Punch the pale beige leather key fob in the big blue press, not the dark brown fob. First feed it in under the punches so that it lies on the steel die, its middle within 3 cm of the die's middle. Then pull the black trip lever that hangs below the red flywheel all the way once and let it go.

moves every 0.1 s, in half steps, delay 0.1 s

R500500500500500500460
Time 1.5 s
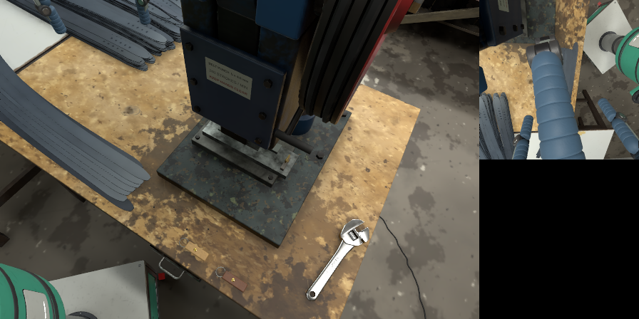C560 R449574362500600500522500403128e376475260

R501520478503496502460
R502550447508492506460
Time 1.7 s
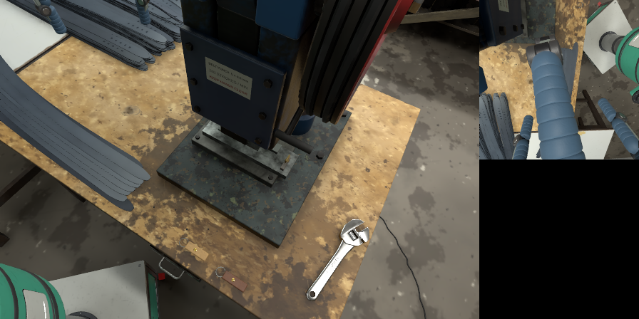C560 R449574362500600500523500403128e376475260

R504570421511488508500
R506574415513488510460
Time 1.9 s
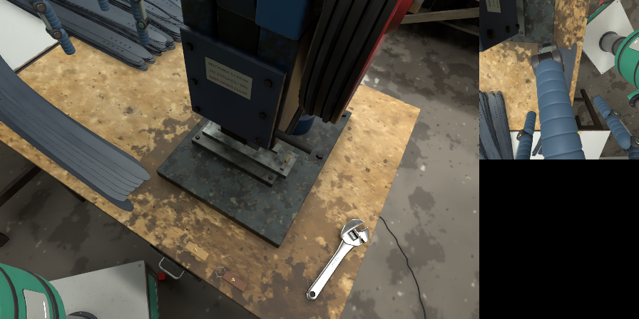C560 R450581355497600504526504404103e374476257

R508578419513486510460
R513580425513486510460
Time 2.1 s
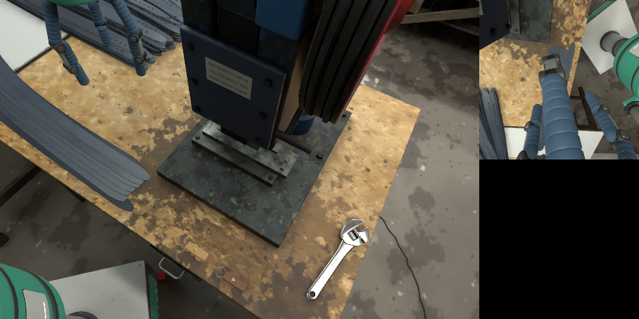C560 R450589346493599509530510405088e371476253

R518584431513486510460
R524588438513486510460
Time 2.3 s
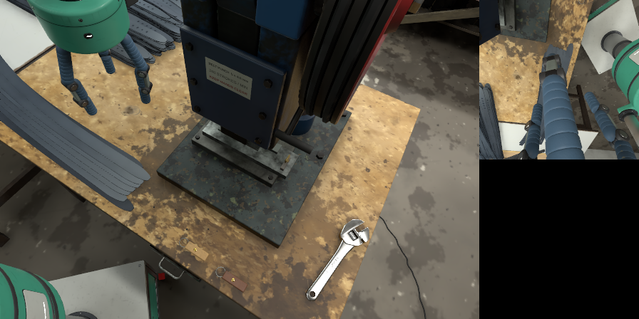C560 R452597338489598513535517408078e370477251

R532588444513486510500
R537592450514484511500
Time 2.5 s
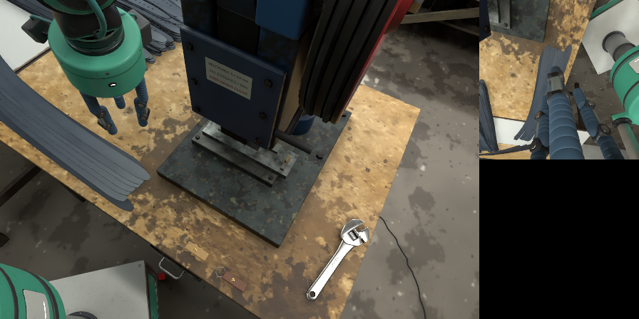C560 R454606332484597518539523411046e372478252

R540594455514484511500
R543596455516484509500
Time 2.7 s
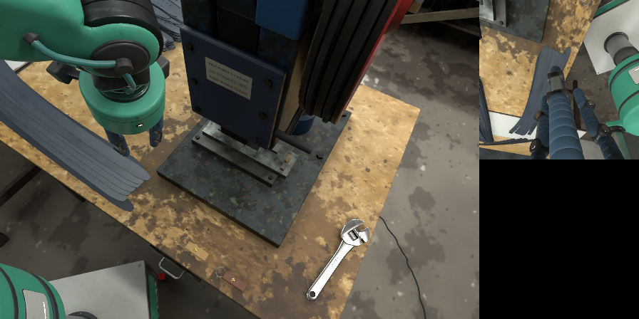C560 R458616327478595522543530415046e378480254

R542594456516484509500
R544596458516484509500
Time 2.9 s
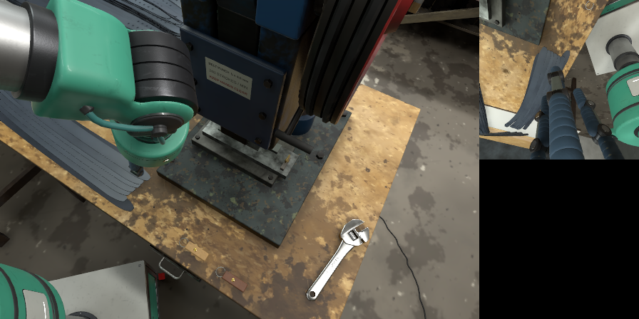C560 R463626322473593527546537419046e386482257

R542596456513484510500
R542594456514484508500
